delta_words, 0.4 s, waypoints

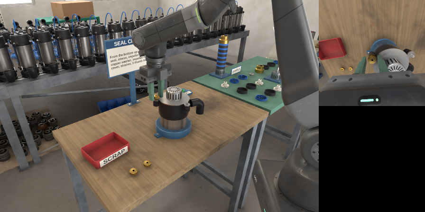R -15 374 756, 0 100 0, 76 0 65, 33. Camera 534, 0 49 87, 100 1 0

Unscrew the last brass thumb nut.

R right 0 cw 55
